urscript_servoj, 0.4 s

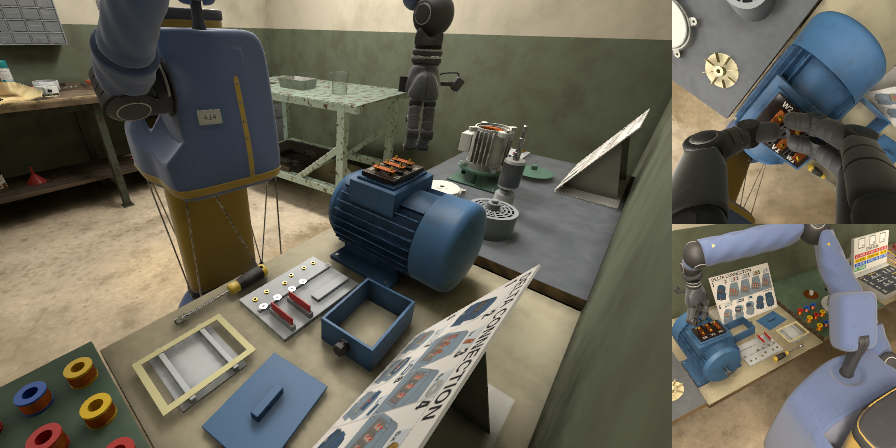R joints 132 -2 -113 89 -65 42 -132, 695 216 298, -1 0 -100, 70 -71 -1, 5, tips 0 -16 159, 15 9 159, -15 15 161. Torso joints 506. Camera 1155 -418 534, -65 57 -51, 65 76 2
servoj([2.2989, -0.0404, -1.9783, 1.5609, -1.1402, 0.7388, -2.3123])
rq_move(247)
set_thumb([0.000, -0.016, 0.159])
set_index([0.015, 0.009, 0.159])
set_middle([-0.015, 0.015, 0.161])
set_torso([0.506])

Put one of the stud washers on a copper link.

servoj([2.2699, -0.0535, -1.9780, 1.5623, -1.1232, 0.7036, -2.2901])
rq_move(255)
set_thumb([0.000, -0.013, 0.157])
set_middle([-0.015, 0.010, 0.159])
